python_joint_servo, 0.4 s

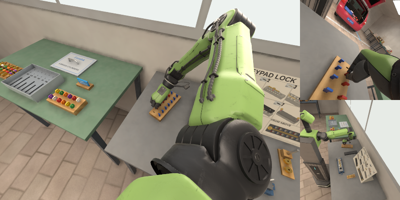R joints -59 113 91 45 31, 365 -383 40, 15 8 -98, -2 100 8, 0, tips 15 40 124, 16 54 126, 7 44 70, -10 41 63. Torso joints 730. Base. Head -46 52. Camera 103 -55 629, 43 -45 -78, -72 -70 0
arm.servo_j([-1.034, 1.976, 1.593, 0.790, 0.542])
arm.gripper.move(0.000)
arm.move_thumb(0.015, 0.040, 0.124)
arm.move_index(0.016, 0.054, 0.126)
arm.move_middle(0.007, 0.044, 0.070)
arm.move_ring(-0.010, 0.041, 0.063)
torso.move(0.730)
base.move(0.000, 0.000, 0.000)
head.move(-0.799, 0.900)

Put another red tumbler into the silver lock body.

arm.servo_j([-1.031, 1.977, 1.589, 0.798, 0.545])
arm.move_thumb(0.015, 0.048, 0.122)
arm.move_index(0.017, 0.046, 0.123)
arm.move_middle(0.007, 0.044, 0.066)
arm.move_ring(-0.010, 0.041, 0.059)
torso.move(0.756)
